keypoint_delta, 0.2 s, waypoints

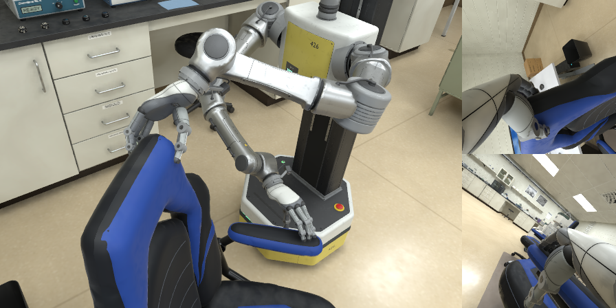R 244 891 727, 27 82 -50, 38 -57 -73, 104, tips 9 -10 133, 24 113 134, 6 113 135, -11 113 131. L -118 477 561, -1 63 -78, 97 -19 -17, 58, tips 13 -16 134, 25 -91 135, 7 -90 135, -11 -89 131. Camera 1552, 3 64 77, 100 -4 0

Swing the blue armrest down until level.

R503510500503500501500500499t500500500i500499500m500499500 L500500500485503502514497497t502463491i499520497m500509499r500505499
